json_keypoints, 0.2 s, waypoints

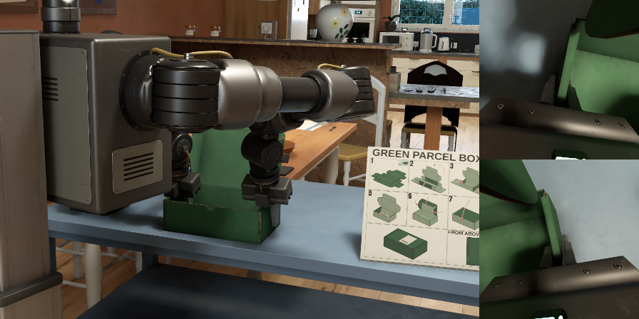R 576 -109 832, 39 10 -91, 24 -97 0, 11. L 512 122 820, 30 13 -94, 22 -97 -7, 16. Base. Camera -698 -875 1314, 81 55 -22, 56 -83 2
{"right": {"points": [529.5, -120.9, 942.3, 572.7, -94.2, 832.4, 580.3, -124.5, 832.5]}, "left": {"points": [475.7, 106.4, 933.6, 516.3, 104.7, 819.2, 508.2, 140.1, 821.6]}, "base": [0.0, 0.0, 0.000]}

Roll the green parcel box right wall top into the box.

{"right": {"points": [531.5, -120.6, 941.6, 577.0, -95.7, 832.6, 583.4, -121.6, 832.6]}, "left": {"points": [474.8, 103.0, 917.6, 521.1, 106.0, 805.4, 512.2, 141.1, 808.6]}}
